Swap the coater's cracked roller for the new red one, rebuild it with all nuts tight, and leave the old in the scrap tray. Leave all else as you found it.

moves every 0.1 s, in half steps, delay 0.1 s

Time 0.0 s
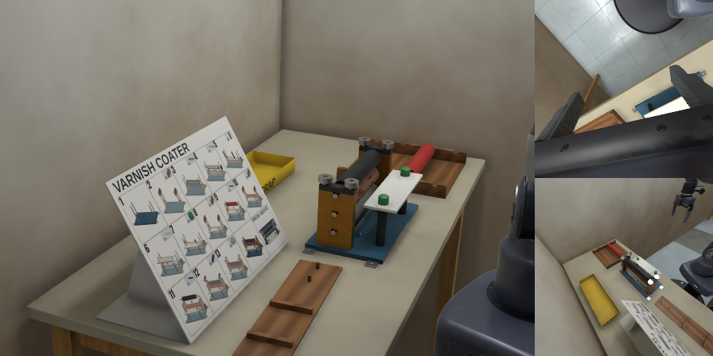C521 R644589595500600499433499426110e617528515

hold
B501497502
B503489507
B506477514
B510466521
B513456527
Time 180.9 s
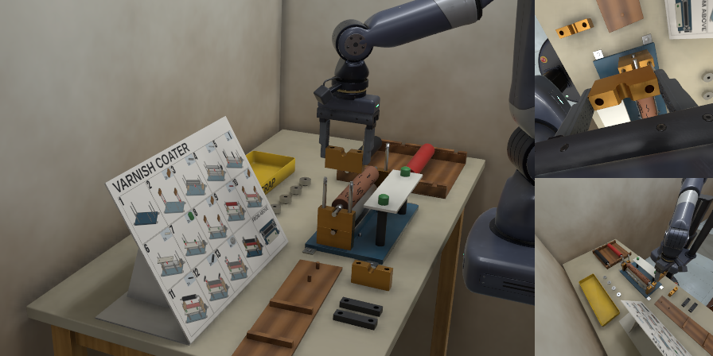C521 R543623583500600501409500541076e620529591

R527526389
R525550397
R521570408
R518594426
R512606445
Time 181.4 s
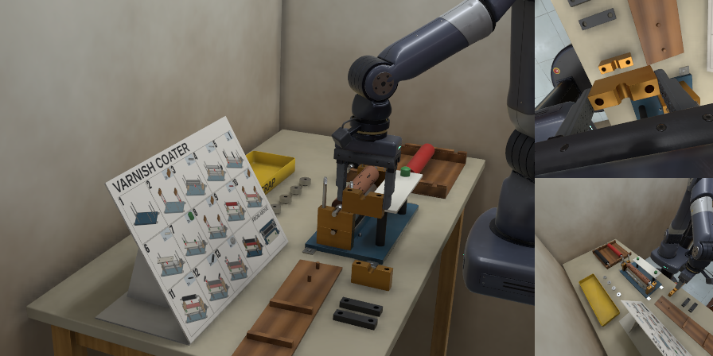C521 R549636559500600501409500541076e617531585

R509612465
R506614477
R504596491
R502578498
R502556500
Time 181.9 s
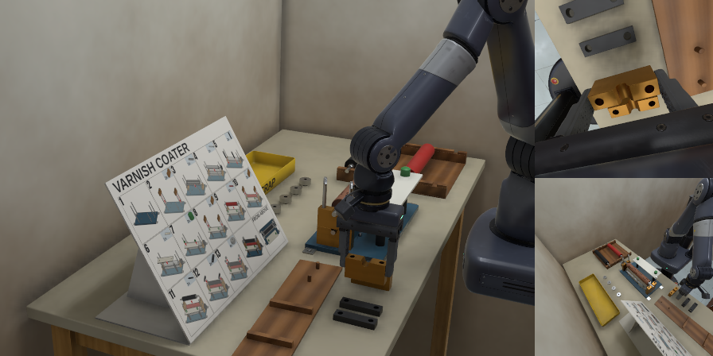C521 R550665551500600500409500540076e600539574

R502540502
R502520502
R502506502500500500516
hold
hold
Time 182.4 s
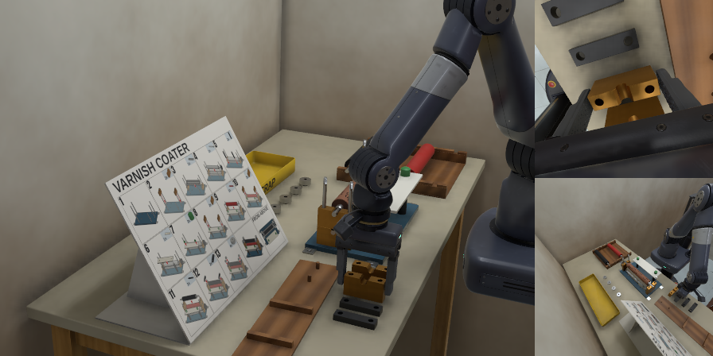C521 R550673551500600500409500540089e593543571

hold
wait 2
R502486502
R502470502
R502456500
R502444502498500502468
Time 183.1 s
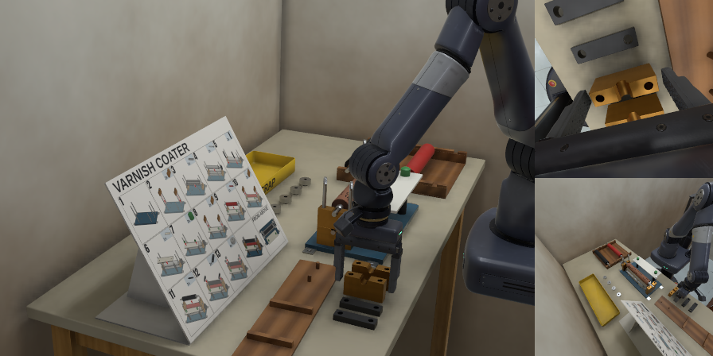C521 R550670551500600500409500540092e595542572

R501416506
R503392517500500500500
R503382537
R503388558
R505408584
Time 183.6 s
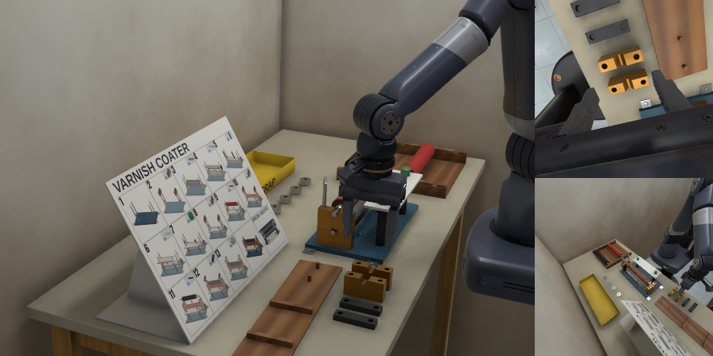C521 R551643557499600499409500541060e615531584

R506428607
R507452623
R506474631
R505490637
R505500637
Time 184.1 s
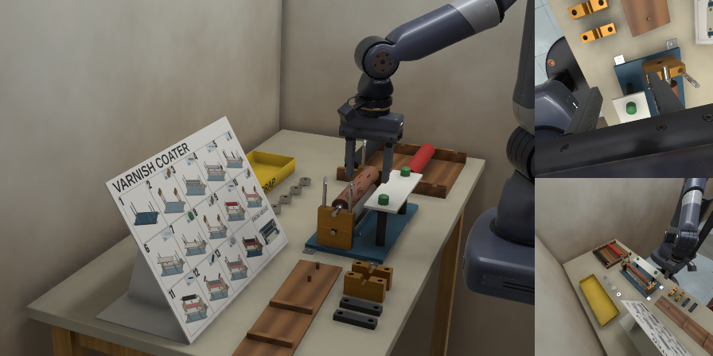C521 R552628583500600499409500541060e626528592

R505506635
R505512635
R504532621
R504556607504500501500
R503578574
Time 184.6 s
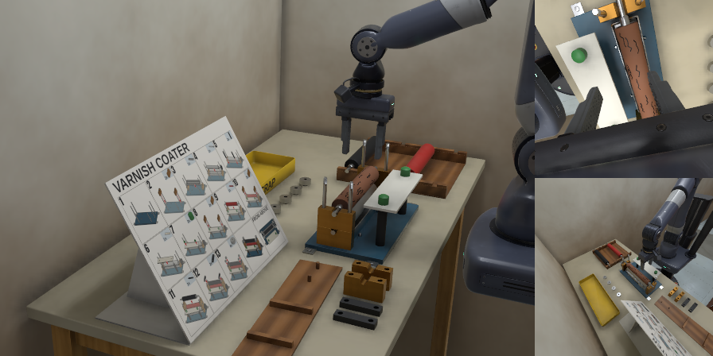C521 R554631618500600498409500541060e624529598

R500590543
R501584518
R501570506
R502554500
R500542500
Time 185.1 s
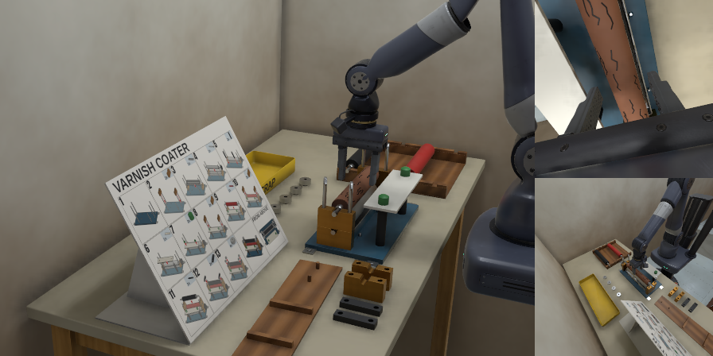C521 R554652628500600500409500541060e610533606

R500524500
R502508500500500500460
R502500500500500500460
R502498500500502500460
R500498500500500500460
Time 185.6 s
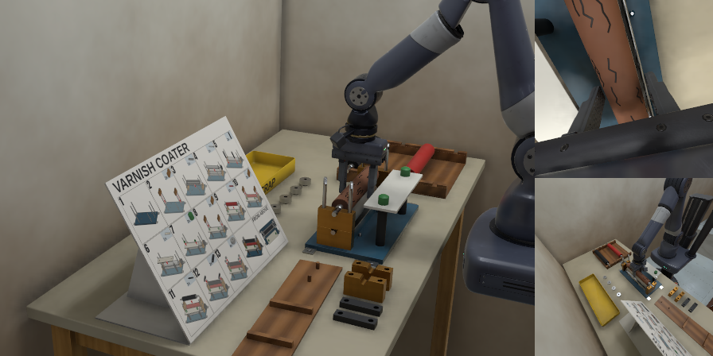C521 R554658628500600500409500541044e606535607

R502498500500500500460
R500498500
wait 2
R500480500
R500458500
R502438500
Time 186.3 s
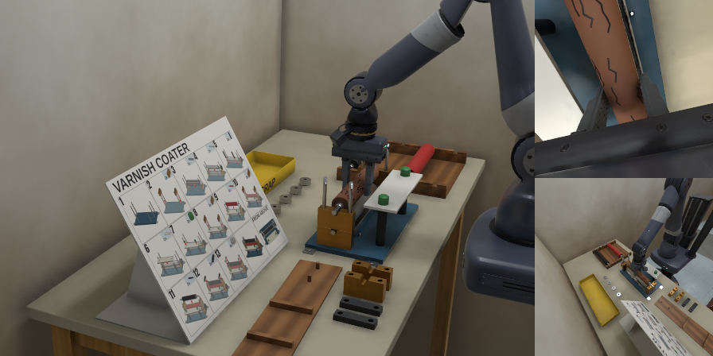C521 R554655628500600500409500541039e607535607

R502426500
R502420500
R500420502
R490424510
R474434522
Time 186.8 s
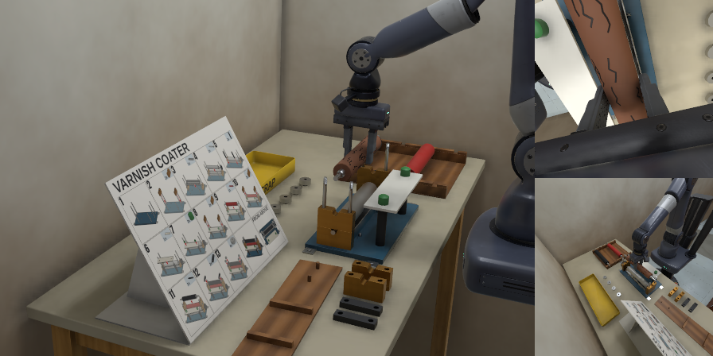C521 R554636629500600500409500541039e618530602

R443456542
R417480562
R401494575
R394496580
R391498581
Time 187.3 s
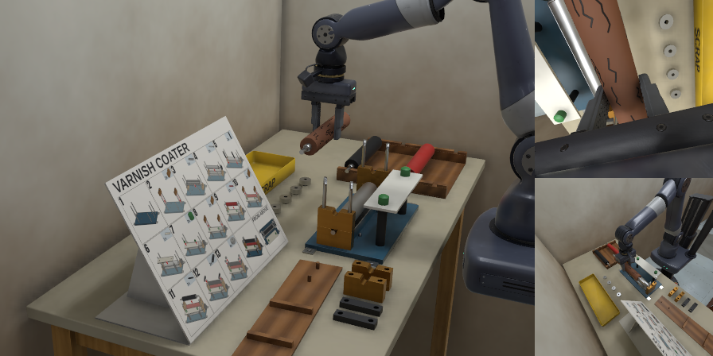C521 R531629646501600499409501541039e602538612

R391498581
R391506581
R393518582502502502500
R406538570
R417556562
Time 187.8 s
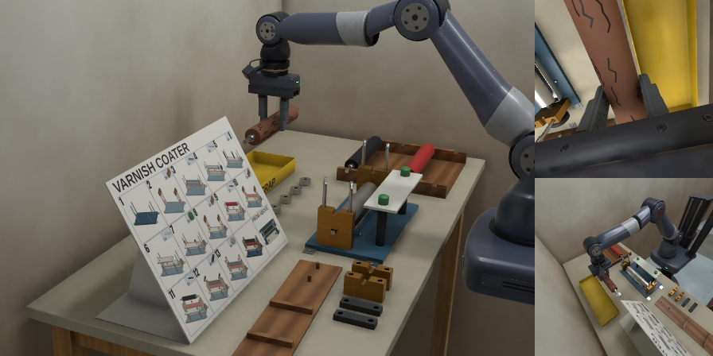C521 R505633665501600500409501542039e581556625

R434580549
R453600536
R472590519
R488568508500502502500
R498532502
